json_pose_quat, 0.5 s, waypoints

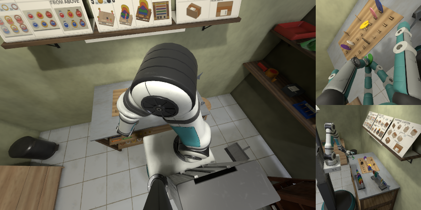R 372 261 206, 66 -10 -74, -71 23 -66, 2, tips 0 -7 146, 100 -33 140, 6 8 147, -6 8 147, -91 -30 145. Base. Head -14 59. Camera 6 172 896, 50 -13 -86, -24 -97 0
{"arm": {"position": [0.372, 0.261, 0.206], "rotation": [0.251, -0.564, 0.744, -0.256], "gripper": 0.002, "thumb": [0.000, -0.007, 0.146], "index": [0.100, -0.033, 0.140], "middle": [0.006, 0.008, 0.147], "ring": [-0.006, 0.008, 0.147], "little": [-0.091, -0.030, 0.145]}, "base": [0.000, 0.000, 0.000], "head": [-0.243, 1.032]}

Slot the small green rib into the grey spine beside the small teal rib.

{"arm": {"position": [0.460, 0.087, 0.235], "rotation": [0.158, -0.415, 0.880, -0.168], "gripper": 0.000, "thumb": [0.000, -0.002, 0.143], "index": [0.099, -0.032, 0.141], "middle": [0.000, 0.001, 0.142], "ring": [-0.001, 0.002, 0.142], "little": [-0.090, -0.030, 0.145]}}
